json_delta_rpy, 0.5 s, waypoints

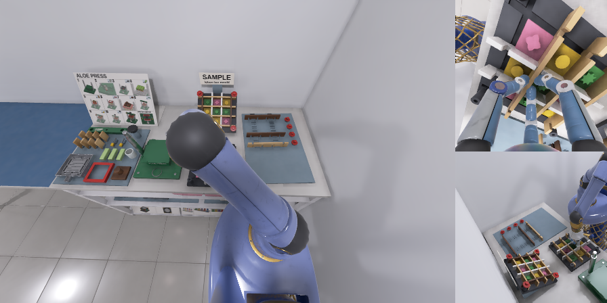R 368 240 53, -9 0 -100, 100 0 -9, 10, tips 0 -12 148, 12 7 147, -12 7 146. Base. Head 1 57. Camera 10 153 734, 54 1 -84, 2 -100 0

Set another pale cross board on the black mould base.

{"arm": {"position": {"x": 0.0, "y": 0.1, "z": -2.3}, "rotation": {"roll": 0.1, "pitch": -0.4, "yaw": -0.5}, "grip": 0.00, "thumb": {"thumb_x": 0.0, "thumb_y": 10.5, "thumb_z": -5.0}, "index": {"index_x": -4.1, "index_y": -7.0, "index_z": -3.5}, "middle": {"middle_x": 0.0, "middle_y": 0.0, "middle_z": 1.0}}, "base": {"forward": 0.3, "left": -0.5, "turn_left": 0.0}}
